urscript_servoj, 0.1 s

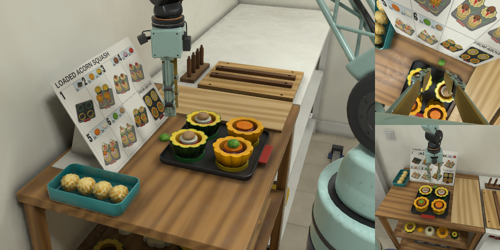R joints 58 39 115 -1 28 -48, 393 -584 132, -2 1 -100, -16 -99 -1, 48. Torso joints 228. Base. Camera 424 618 713, -6 -88 -48, -100 7 0
servoj([1.0121, 0.6831, 1.9987, -0.0126, 0.4805, -0.8373])
rq_move(186)
set_torso([0.228])
set_base([0.000, 0.000, 0.0000])

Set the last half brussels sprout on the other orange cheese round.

servoj([1.0049, 0.7529, 1.9613, 0.0097, 0.4254, -0.7541])
